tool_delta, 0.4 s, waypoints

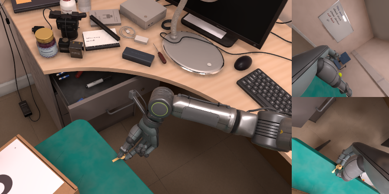R -5 901 416, -63 50 -60, 36 86 35, 19, tips 18 37 148, 28 73 149, 7 74 149, -12 48 78, -25 47 71. L -212 630 -322, -70 -5 71, 71 6 70, 114, tips 18 13 147, 25 -124 148, 5 -124 149, -15 -125 145, -33 -123 122. Camera 1622, 6 80 59, 100 -8 0

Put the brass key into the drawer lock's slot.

R500499501t500502500i500499500m500499500r500500501l500500500 L500500500
